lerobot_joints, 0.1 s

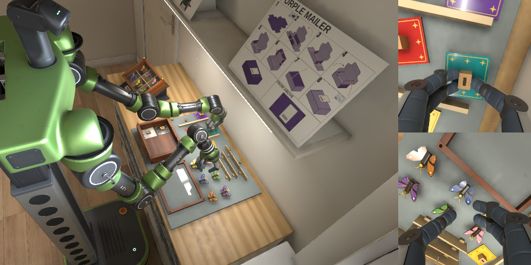R joints -20 14 105 -36 -98 -127, 552 -119 909, 0 0 -100, -71 71 0, 24, tips 0 -21 145, 12 20 147, -12 20 147. L joints -8 42 48 -16 -58 -163, 747 168 835, -10 10 -99, 99 12 -9, 13, tips 0 16 144, 12 -15 146, -12 -14 146. Torso joints 613. Base. Camera 108 -701 1982, 36 56 -75, 90 -42 11
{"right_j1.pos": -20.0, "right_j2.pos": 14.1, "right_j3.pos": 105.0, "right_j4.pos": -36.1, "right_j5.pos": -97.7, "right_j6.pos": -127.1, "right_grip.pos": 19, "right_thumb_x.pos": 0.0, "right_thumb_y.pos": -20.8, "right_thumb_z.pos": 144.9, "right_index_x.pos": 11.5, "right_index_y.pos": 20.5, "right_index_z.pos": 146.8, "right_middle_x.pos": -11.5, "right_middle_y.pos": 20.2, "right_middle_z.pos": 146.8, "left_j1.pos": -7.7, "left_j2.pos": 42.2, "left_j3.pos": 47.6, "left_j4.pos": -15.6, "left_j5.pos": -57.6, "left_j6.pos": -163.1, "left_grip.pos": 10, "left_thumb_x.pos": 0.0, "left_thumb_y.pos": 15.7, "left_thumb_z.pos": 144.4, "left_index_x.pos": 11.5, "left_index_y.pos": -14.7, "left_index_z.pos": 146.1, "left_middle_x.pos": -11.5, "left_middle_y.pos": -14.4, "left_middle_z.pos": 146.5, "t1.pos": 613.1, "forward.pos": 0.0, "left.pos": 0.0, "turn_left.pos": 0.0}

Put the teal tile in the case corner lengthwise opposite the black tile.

{"right_j1.pos": -20.0, "right_j2.pos": 14.1, "right_j3.pos": 105.0, "right_j4.pos": -36.1, "right_j5.pos": -97.8, "right_j6.pos": -127.2, "right_grip.pos": 19, "right_thumb_x.pos": 0.0, "right_thumb_y.pos": -20.8, "right_thumb_z.pos": 145.0, "right_index_x.pos": 11.5, "right_index_y.pos": 20.3, "right_index_z.pos": 146.1, "right_middle_x.pos": -11.5, "right_middle_y.pos": 20.0, "right_middle_z.pos": 146.1, "left_j1.pos": -8.1, "left_j2.pos": 41.4, "left_j3.pos": 52.7, "left_j4.pos": -17.7, "left_j5.pos": -63.0, "left_j6.pos": -159.1, "left_grip.pos": 0, "left_thumb_x.pos": 0.0, "left_thumb_y.pos": 7.1, "left_thumb_z.pos": 141.3, "left_index_x.pos": 11.5, "left_index_y.pos": -8.0, "left_index_z.pos": 144.1, "left_middle_x.pos": -11.5, "left_middle_y.pos": -6.5, "left_middle_z.pos": 143.5, "t1.pos": 613.2, "forward.pos": 0.0, "left.pos": 0.0, "turn_left.pos": 0.0}
